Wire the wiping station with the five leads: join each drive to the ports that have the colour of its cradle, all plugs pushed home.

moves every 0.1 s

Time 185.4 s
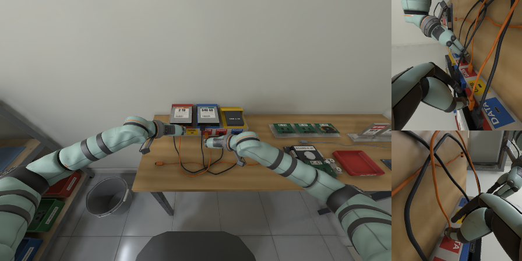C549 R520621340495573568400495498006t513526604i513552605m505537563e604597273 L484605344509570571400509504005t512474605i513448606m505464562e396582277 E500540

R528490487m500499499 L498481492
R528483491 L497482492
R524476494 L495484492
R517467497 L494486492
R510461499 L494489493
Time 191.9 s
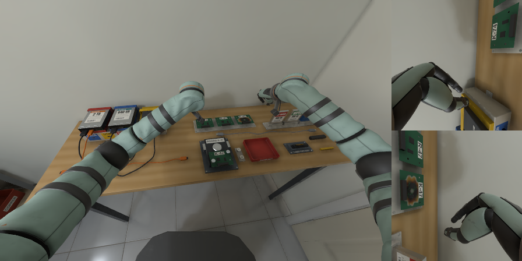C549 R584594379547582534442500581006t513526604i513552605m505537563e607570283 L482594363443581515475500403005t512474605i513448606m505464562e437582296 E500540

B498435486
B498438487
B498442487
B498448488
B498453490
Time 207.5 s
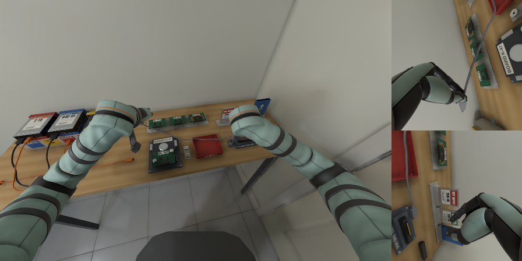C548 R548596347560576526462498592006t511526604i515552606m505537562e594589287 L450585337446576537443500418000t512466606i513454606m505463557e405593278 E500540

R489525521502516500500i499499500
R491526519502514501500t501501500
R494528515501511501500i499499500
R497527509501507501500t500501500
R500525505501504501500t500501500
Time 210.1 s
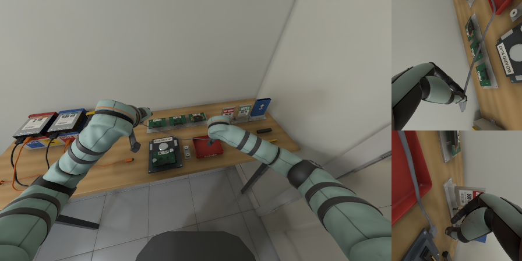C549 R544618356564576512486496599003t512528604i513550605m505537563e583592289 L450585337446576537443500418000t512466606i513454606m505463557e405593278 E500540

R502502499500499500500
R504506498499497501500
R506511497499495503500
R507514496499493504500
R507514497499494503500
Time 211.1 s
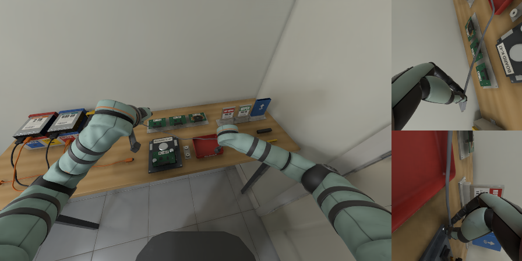C549 R549628356559579516476498597002t512528604i513550605m505537563e591592286 L450585337446576537443500418000t512466606i513454606m505463557e405593278 E500540

Rt501500500
Rt501504499i501496499m500500499
Rt501503499i501497499m500500497
hold
Rm500500497
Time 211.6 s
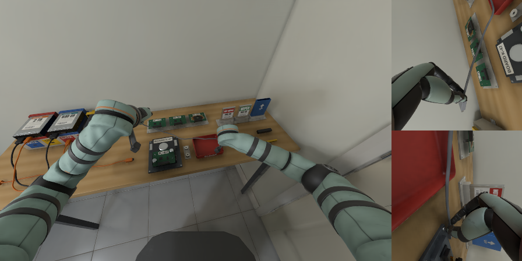C549 R549628356559579516476498597000t513531603i514547604m505537560e592592285 L450585337446576537443500418000t512466606i513454606m505463557e405593278 E500540

Rm500500497
hold
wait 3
R500497499
R500495499
R500490499
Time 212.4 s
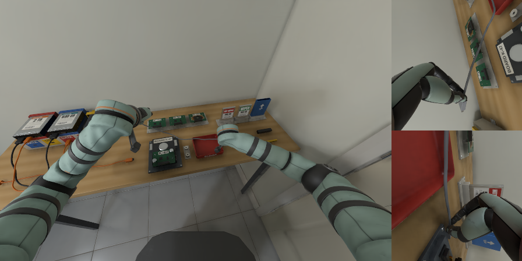C549 R549627356559579516476498597000t513531603i514548604m505537557e592592286 L450585337446576537443500418000t512466606i513454606m505463557e405593278 E500540

R500483499
R499475499e500491506
R499468498
R498463498t500501500
R498462498
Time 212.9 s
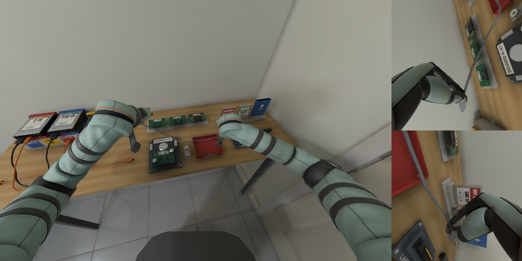C548 R548613356558579517476498597000t513531603i514547604m505537557e591589288 L450585337446576537443500418000t512466606i513454606m505463557e405593278 E500540

R499463496500499499500
R499465493501497498500m500500499e501489506
R502470486501493496500i500499500
R505474479501489495500t500502500i500498500
R506476476502487494500m500500499
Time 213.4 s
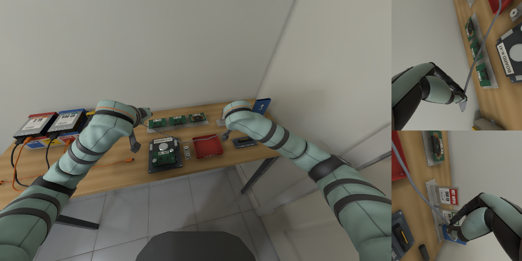C548 R549596350560576524465498594000t513531604i514547604m505537557e595584289 L450585337446576537443500418000t512466606i513454606m505463557e405593278 E500540

R506478474502486494500t500503499i500497499
R506480474501486494500t500504499m500500498
R506482477501488494500t500505498i500496498
R504486483501491495500m500500498
R502491489500494497500m500501498
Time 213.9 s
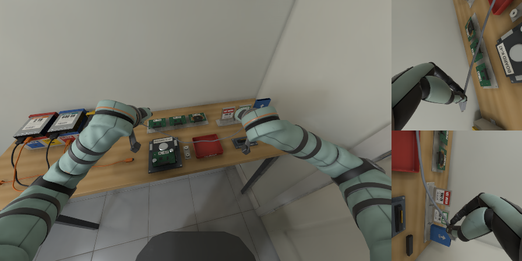C548 R552586340560569540445499583000t513531604i514547604m505537555e605580285 L450585337446576537443500418000t512466606i513454606m505463557e405593278 E500540

R501495494
hold
hold
hold
B500504501
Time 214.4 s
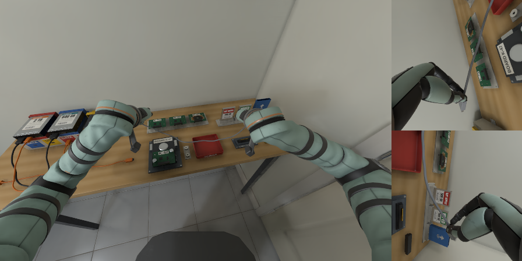C548 R552585338560568542442500581000t513531604i514548604m505538553e606579284 L450585337446576537443500418000t512466606i513454606m505463557e405593278 E500540

B501514504
B501527507
B502540510
B502550513
B502556515
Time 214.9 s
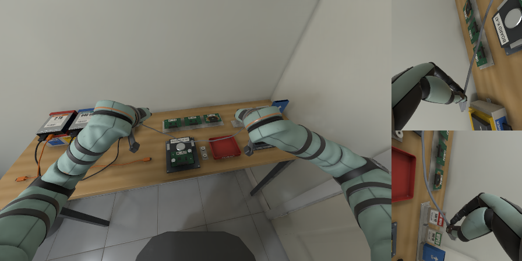C548 R551585338560568542442501581000t513531604i514548604m505538553e608579284 L449585337446576537443500418000t512466606i513454606m505463557e408593278 E500540

B502560516
B502560517
B502556516
B502550514
B502541511
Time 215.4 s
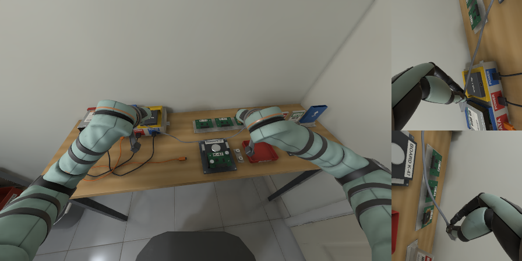C548 R552585338560568542442501581000t513531604i514548604m505538553e610579283 L450585337446576537443500418000t512466606i513454606m505463557e409593278 E500540

B502529508
B501515504
hold
hold
B500500500
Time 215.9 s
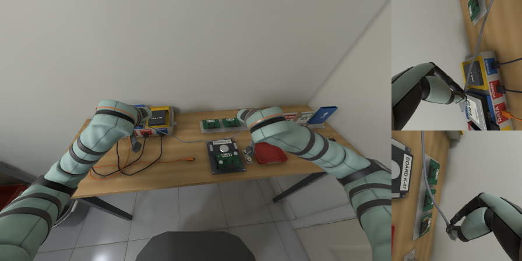C548 R552585338560568542442500582000t513531604i514548604m505538553e606579284 L450585337446575537443500418000t512466606i513454606m505463557e405593279 E500540

B500502500
B500503501
B500503501
B500504501
B500504501
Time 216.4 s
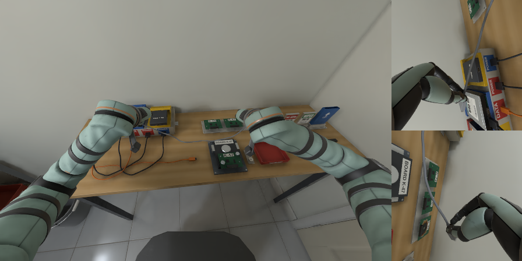C548 R552585338560568542442501581000t513531604i514548604m505538553e606579284 L450585337446576537443500418000t512466606i513454606m505463557e406593278 E500540

B500505501
B500505501
B501506502
B501507502
B500507502
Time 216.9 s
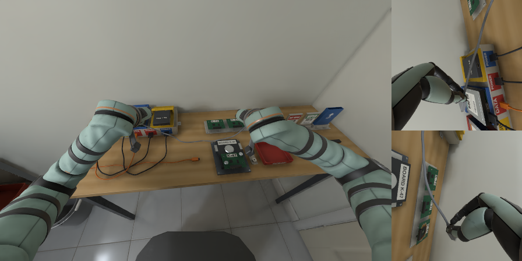C548 R552585338560568542442500581000t513531604i514548604m505538553e606579284 L450585337446575537443500418000t512466606i513454606m505463557e405593278 E500540

B500507502
B500508502
B500508502
B501508502
B501509502
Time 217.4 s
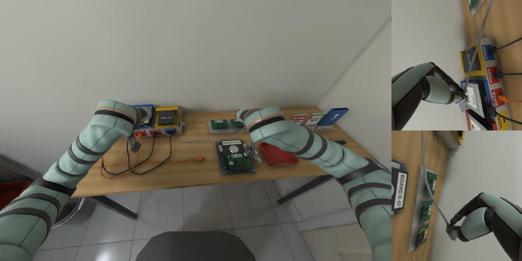C548 R552585338560568542442500581000t513531604i514548604m505538553e607579284 L450585337446575537443500418000t512466606i513454606m505463557e406593278 E500540

B500510503
B500510503
B501510503
B501510503
B500510502
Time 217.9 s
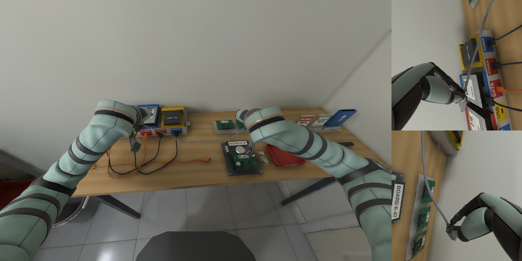C548 R552585338560568542442500581000t513531604i514548604m505538553e607579284 L450585337446576537443500418000t512466606i513454606m505463557e406593278 E500540

B500510502
B501511503
B501511503
B500511503
B500511503
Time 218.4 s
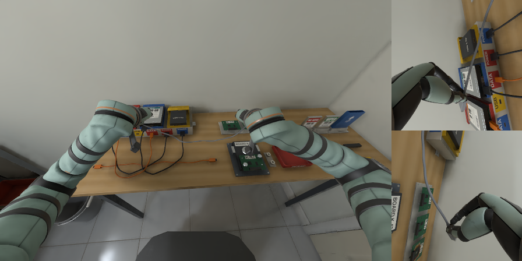C548 R552585338560568542442501581000t513531604i514548604m505538553e607579284 L450585337446576537443500418000t512466606i513454606m505463557e406593278 E500540

B501511503
B501510503
B500510503
B500511503
B501511503
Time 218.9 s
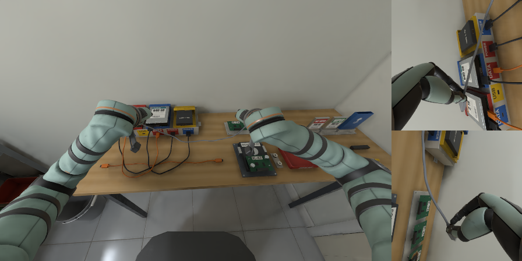C548 R552585338560568542442500581000t513531604i514548604m505538553e607579284 L450585337446575537443500418000t512466606i513454606m505463557e406593278 E500540

B501510503
B500509502
B500509502
B501510503
B501509503
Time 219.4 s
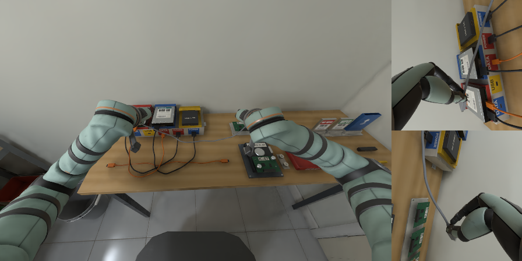C548 R552585338560568542442500581000t513531604i514548604m505538553e606579284 L450585337446575537443500418000t512466606i513454606m505463557e406593278 E500540

B500508502
B500508502
B501508502
B501508502
B500507502
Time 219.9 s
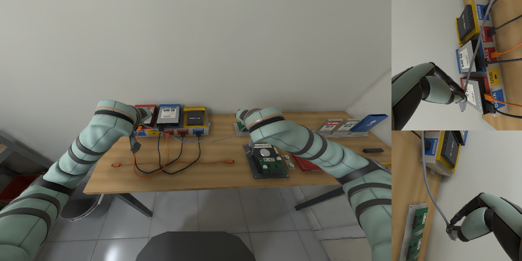C548 R552585338560568542442500581000t513531604i514548604m505538553e607579284 L450585337446576537443500418000t512466606i513454606m505463557e406593278 E500540

B500506502
B500506501
B500506501
B500505501
B501504501
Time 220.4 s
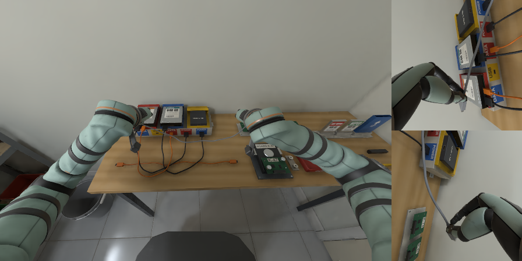C548 R552585338560568542442500581000t513531604i514548604m505538553e606579284 L450585337446576537443500418000t512466606i513454606m505463557e405593278 E500540

B501503501
B500503501
B500503501
hold
hold
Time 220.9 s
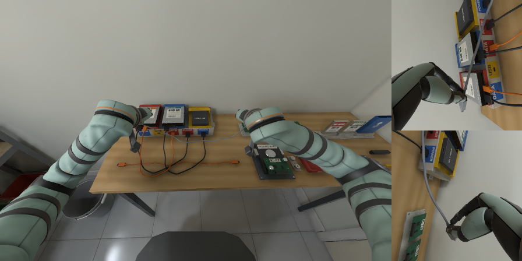C548 R552585338560568542442500581000t513531604i514548604m505538553e606579284 L450585337446576537443500418000t512466606i513454606m505463557e406593278 E500540

B500501500
B500507502
B501520506
B501533509
B501538510
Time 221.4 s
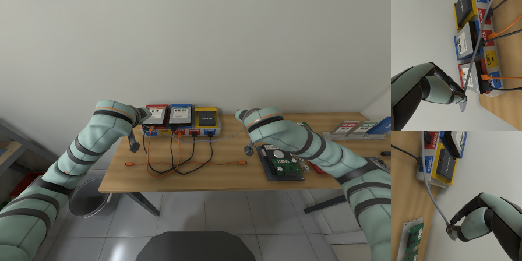C548 R551585338559569542442500581000t513531604i514548604m505538553e603579285 L448585337445575537443499418000t512466606i513454606m505463557e402593278 E500540

B502533509
B501519505
hold
hold
hold
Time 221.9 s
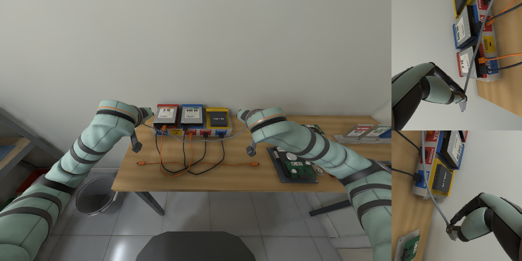C548 R553585338559568542442500582000t513531604i514548604m505538553e606579284 L450585337446575537443500418000t512466606i513454606m505463557e405593279 E500540

hold
hold
hold
hold
hold
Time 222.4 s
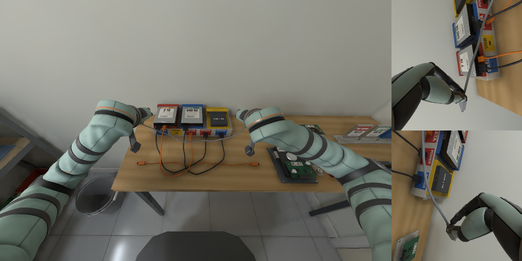C548 R552585338560568542442501581000t513531604i514548604m505538553e607579284 L450585337446576537443500418000t512466606i513454606m505463557e406593278 E500540

hold
hold
hold
hold
hold
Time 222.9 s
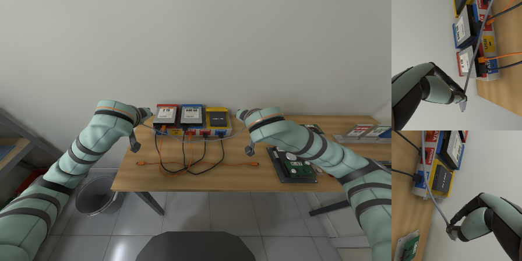C548 R552585338560568542442500581000t513531604i514548604m505538553e606579284 L450585337446576537443500418000t512466606i513454606m505463557e405593278 E500540

hold
R500500498500499500500 L503500498500502500500
R500503498500498500500 L505502498500505500500
R499507498501497500500 L509505497500509500500
R499511498501496501500 L514509496500512500500
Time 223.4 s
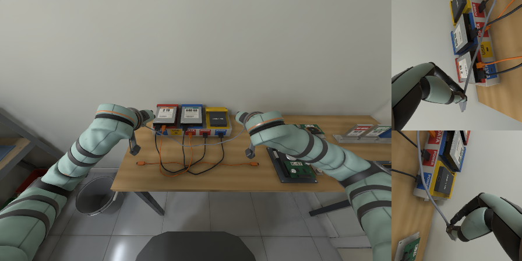C548 R552588338558568545439500579000t513531604i514548604m505538553e607580283 L453587337450575542435500424000t512466606i513454606m505463557e404593277 E500540

R499515497500494501500 L518512496500515500500
R499517496500493501500 L520513496499518500500
R499517497501493501500 L520513496499519500500i502511496
R499517497501493501500 L520514496500519499500t501490497i502512496
R499517497501493501500 L519514496500518499500t501489497m500500499
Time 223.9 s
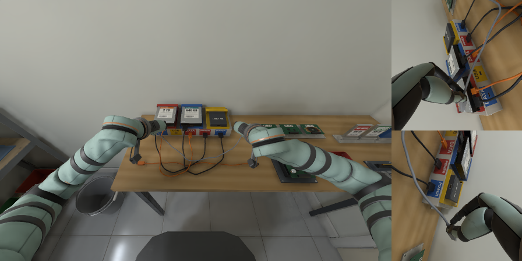C548 R551597337552568552430498572000t513531604i514548604m505538553e613583276 L463595336465576555415499447000t512466606i514454606m505463557e402596273 E500540

R499518496501493501500 L519514497499518500500t501488496i502513495
R499519497501493500500 L519515497499519500500t501487496i502514495m500500498
R499520497500493500500 L518517498500519499500m500500498
R500523497500493501500 L514520501500518498500t501487496m500500498
R500526498500493501500 L510523503500518498500e498507491
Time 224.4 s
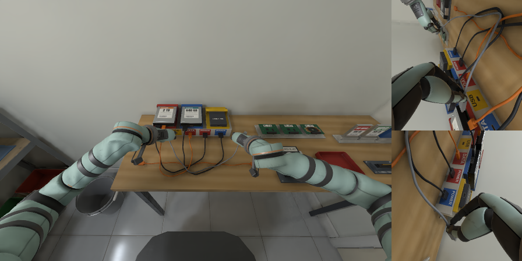C548 R550611336543568559421497561000t512531604i514548604m505538553e617585269 L474606336489577563402500482000t512467606i514455606m505463554e401598269 E500540

R500529499500493500500 L506526505500517498500m500499499e498506491
R501530500501493500500 L503527507500516498500t501489496i502511496e498504493
R502528502501495500500 L501524508501512499500t501490497i502510497m500500501
R503525503500497500500 L501521506501507499500t501490497i502509497m500501502
R503518503 L501514504500504500500m500501503
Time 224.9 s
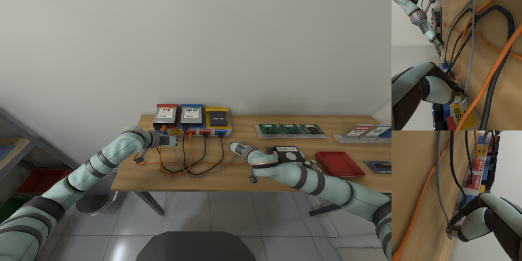C548 R551625337537568563416496554000t512531604i514548604m505538553e619589263 L476619340504576564400502504000t513468606i514456606m505462554e401601265 E500540

R502511502500499500500 L500508502
R501506501 L500502501
R500502499 Lm500500501
hold
hold
L500499499
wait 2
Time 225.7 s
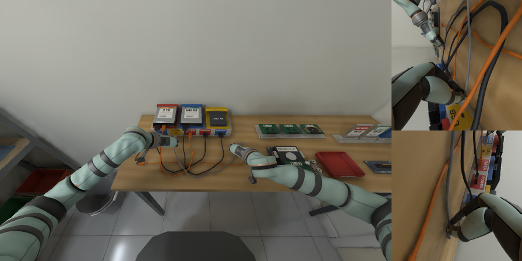C548 R552629338537568563415496553000t512531603i514548604m505538553e619590262 L477622341505577564400502505000t513468606i515456606m505463557e401601266 E500540

hold
R499499500
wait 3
Rt501504499
Rt501501500i500499500m500500503
Rt501497501i500503501m500498506
Rt500495501i499505501m500497507
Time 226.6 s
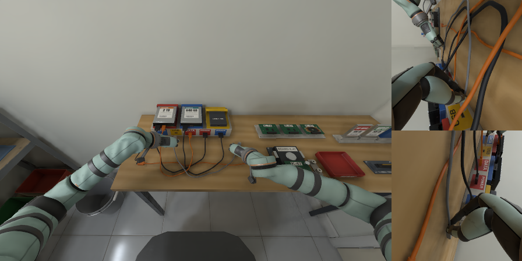C548 R551629338537568563415496553000t513531604i514548604m506537556e618590262 L477622341505577564400502505000t513468606i515456606m505463557e401601266 E500540

Rm500499506
hold
Rt500499500
Rm500501501
hold
R500499499500501500500
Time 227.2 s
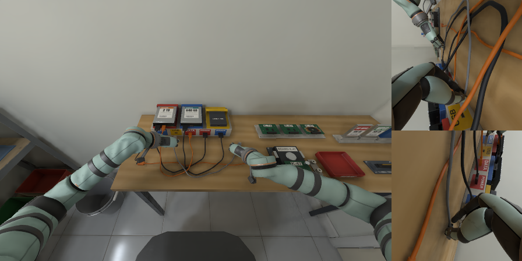C548 R551629338537568563415496553005t512527604i513552605m506536562e618590262 L477622341505577564400502505000t513468606i515456606m505463557e401601266 E500540

R499499500500504500500
R499499501500505500500
R499499501500506500500
R500499501500505500500e495504504
R501499501
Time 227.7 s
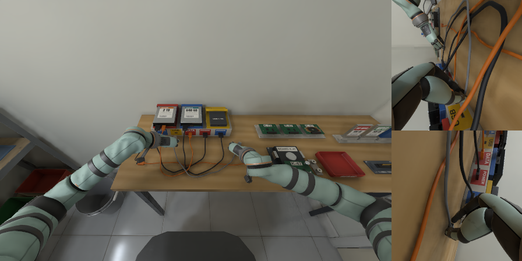C548 R552629339542568560420497560005t512527604i513552605m506537562e616593263 L477622341505577564400502505000t513468606i515456606m505463557e401601266 E500540

hold
Rt501499500
hold
hold
Rt501504500i501495500
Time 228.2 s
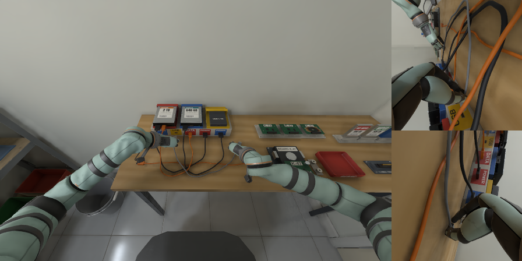C548 R552629339542568560420497560005t512527604i513552605m506537562e616593263 L477622341505577564400502505000t513468606i515456606m505463557e401601266 E500540

hold
Ri501495500
Rt500504500i500495500
Rt500504500i500495500
Rt501504500i501494499
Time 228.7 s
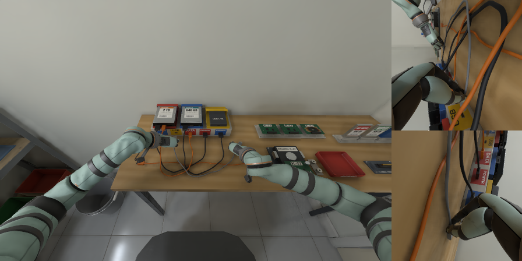C548 R552629339542568560420497560000t512531605i513546606m506537562e616593263 L477622341505577564400502505000t513468606i515456606m505463557e401601266 E500540

Rt500505500i501493498
Rt500506500i500497499
Rt501505498i501494498
Rt501508497i501490497m500500497
R500498500t501506498i501491498
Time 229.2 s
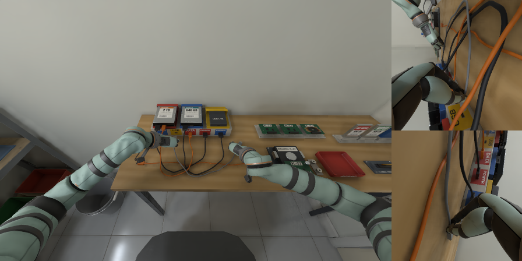C548 R552629339542568560420497560000t512532605i514545606m506537561e616593263 L477622341505577564400502505000t513468606i515456606m505463557e401601266 E500540

R500496500
R499492499m500500498
R497486498500498500500m500500498
R495478498500496500500
R492471497500494500500
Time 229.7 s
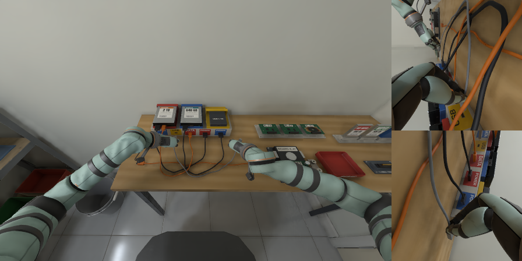C548 R550624339540568561418497558000t512531606i514543605m506537558e617590265 L477622341505577564400502505000t513468606i515456606m505463557e401601266 E500540

R489469497500491499500
R487470498499490499500
R485476499499488500500
R482484501499485500500
R480490502499484499500
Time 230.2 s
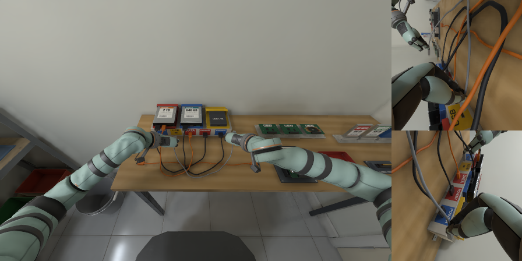C548 R541610339525569568407499536000t512531606i514543605m506537558e619580271 L477622341505577564400502505000t513468606i515456606m505463557e401601266 E500540

R479493503500483499500
R479495503499483500500
R480495502499484500500t501509497i501493497m500500499
R483495502499486500500t501510497i501492497
R488496501500490500500t501508498i501494498
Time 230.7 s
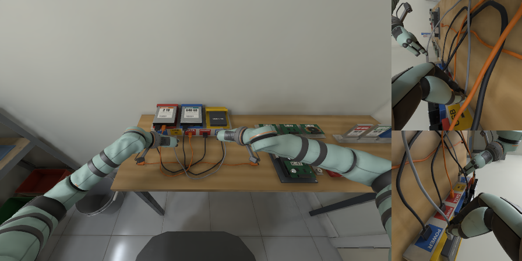C549 R530608341506569572400500508000t512530606i514542605m506537557e617573277 L477622341505577564400502505000t513468606i515456606m505463557e401601265 E500540

R494497500500495500500t501510498i501494498
R498498499500498500500
hold
hold
hold
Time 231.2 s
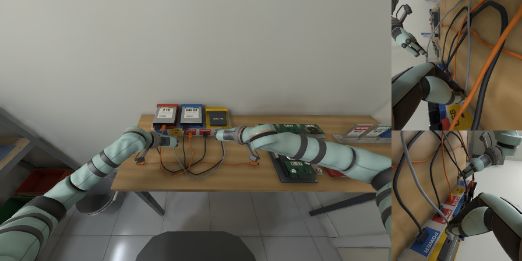C548 R529608341503569572400500505000t512530606i514542605m506537557e616572278 L477622341505577564400502505000t513468606i515456606m505463557e401601265 E500540

hold
R499500503497502501500 L500499502501500498500
R497501506495504501500 L500500506502500497500
R497500508494504501500 L500501507502500497500
R498500507494504501500 L500501506501500498500
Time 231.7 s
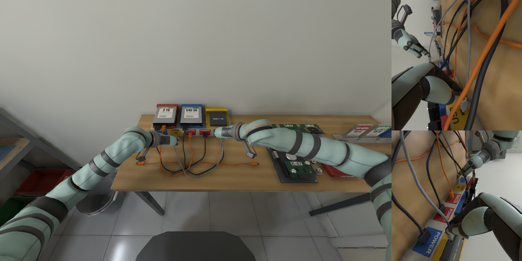C549 R528609344506575566401499510000t512530606i514542605m506537557e614571281 L477623343508575566400506505000t513468606i515456606m505463557e402602265 E500540

R498500503 L500500503501500499500
R499499500
R500498499500500501500
hold
hold
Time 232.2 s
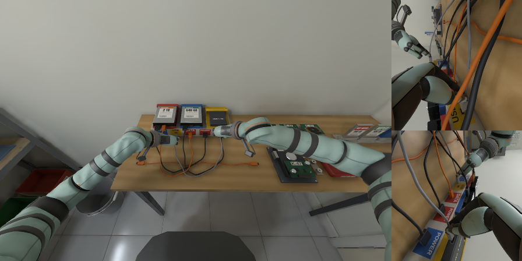C548 R528609345506576565401498511000t512530606i514542605m506537557e613571282 L477623344508574566400506505000t513468606i515456606m505463557e402602265 E500540

R501499501500500497500 L501498501499499499500
R501499502500500495500 L502498503498498499500
R500498502 L502498503
R500498502 L501498502
R500499502 L500499501
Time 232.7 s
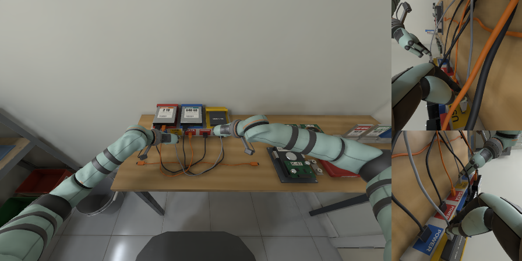C549 R528609346509576565401503511000t512530606i514542605m506537557e612570283 L477623346508576565400507504000t513468606i515456606m505463557e403602267 E500540

L500499501
R500498501 L500498502
R500498503 L499498503
R500499503 L499499503
R500500503t500512496i501492497 L500500503t500488497i501510497
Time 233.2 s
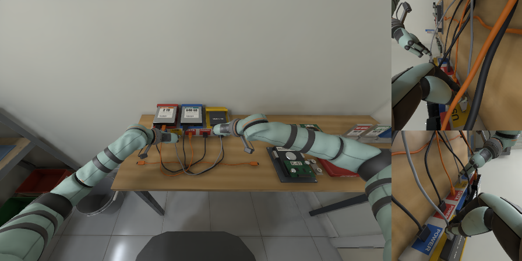C548 R528609348509576565401502511000t514530606i514542605m506537557e612570285 L477623347508576565400507503000t513468606i515456606m505463557e404602268 E500540

Rt500513496 L500499503i501511496m500500499
Rt500514496i502491497m500500499 Lt500487496i501512496m500500498
Rt500515495i502490496m500501498 L500499502t500487496i501513495
Rt500516495i502489496m500500498 Lt500486496i501514495m500500498
Rm500500498 Li502513495m500499498
